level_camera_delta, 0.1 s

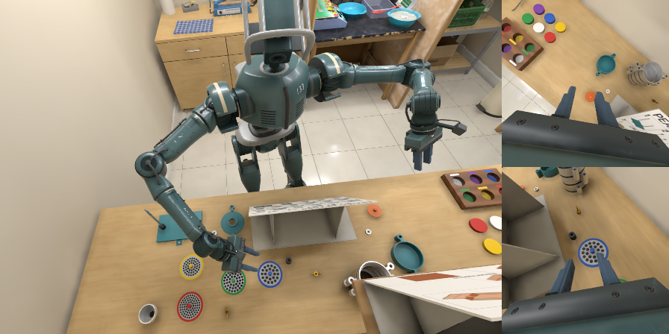R -36 875 192, 68 73 -9, -13 0 -99, 42. L 526 667 446, 28 87 -40, -83 1 -55, 36. Base. Camera 983, -5 83 56, 100 6 0

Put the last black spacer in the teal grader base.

R548527509499470496500 L500500500 B500500500
